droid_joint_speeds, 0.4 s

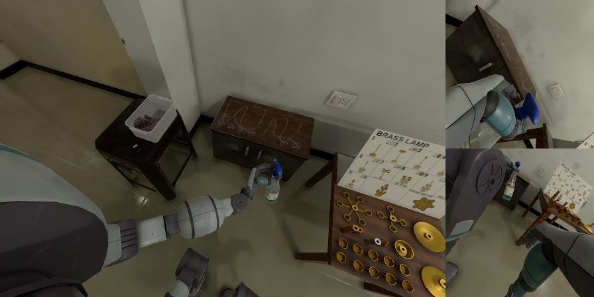R joints -32 17 3 116 -9 -12 26, 107 -302 341, 0 0 -100, 100 0 0, 119, tips 21 -14 152, 30 130 154, 6 130 155. L joints 33 17 -41 88 93 25 28, 657 -25 448, 64 -77 -2, -73 -61 29, 29, tips 22 -34 153, 30 -92 154, 6 -76 156. Torso joints 279. Base. Head 30 58. Camera 239 34 1213, 46 26 -85, 50 -87 0

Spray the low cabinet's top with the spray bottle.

[0.00, 0.00, 0.00, 0.00, 0.00, 0.00, 0.00, 0.00, 0.000, 0.000, 0.000, 0.000, 0.000, 0.000, 0.000, 0.000, 0.000, -0.19, 0.06, 0.20, 0.53, 0.76, 0.41, -0.89, 0.85, -0.003, 0.032, 0.014, 0.000, -0.017, 0.005, -0.002, -0.009, 0.005, 0.000, 0.000, 0.000, 0.000, 0.00, 0.00]
